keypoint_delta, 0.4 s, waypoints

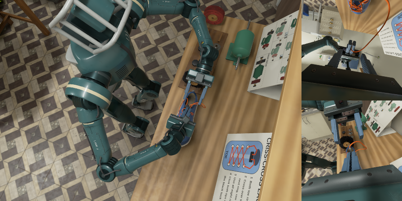R 66 1021 296, 37 50 78, 91 -4 -40, 3. L 87 987 337, -36 35 -86, 92 -3 -39, 56. Base. Camera 1252, -9 94 32, 100 10 0

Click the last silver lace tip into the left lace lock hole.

R500500500504499498496500502 L489511479499504502499504502 B499500500
